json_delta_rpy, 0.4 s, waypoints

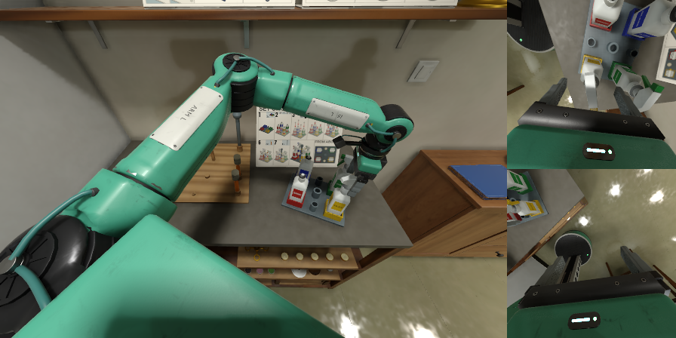R 452 -368 1293, 0 0 -100, 0 -100 0, 110. L 588 -67 1067, 0 1 -100, 99 16 0, 93. Base. Head 29 46. Camera 126 37 1488, 61 34 -72, 49 -87 0

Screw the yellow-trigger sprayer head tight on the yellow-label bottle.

{"right": {"position": {"x": 0.0, "y": -0.1, "z": -0.1}, "rotation": {"roll": 0.0, "pitch": -0.1, "yaw": 0.0}}, "left": {"position": {"x": 0.5, "y": 0.5, "z": 0.1}, "rotation": {"roll": -0.4, "pitch": -0.5, "yaw": 55.3}}, "base": {"forward": 0.1, "left": 0.0, "turn_left": 0.0}}
